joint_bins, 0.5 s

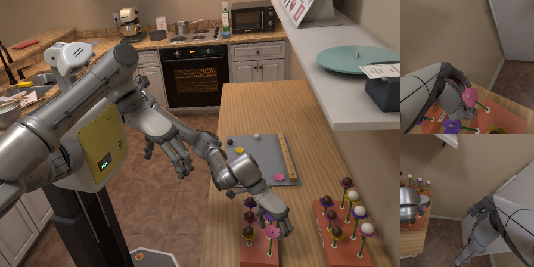R joints 111 76 -64 120 -88 103 -95, 464 -200 1348, 0 0 -100, 95 -32 0, 104, tips 9 -10 133, 25 112 135, 7 113 135, -11 113 131. L joints 52 13 -46 90 24 -81 41, 702 -52 981, 0 0 -100, -93 37 0, 47, tips 13 -17 134, 26 -80 136, 6 -80 135, -11 -45 64. Torso joints 799. Base. Camera 754 -713 1776, -31 79 -53, 95 30 -11

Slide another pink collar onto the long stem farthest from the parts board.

128 128 128 128 128 128 128 255 128 128 128 128 128 128 128 128 128 128 128 128 134 130 134 135 134 117 127 142 127 132 128 128 122 128 128 122 128 128 128 129 128 128 128 128
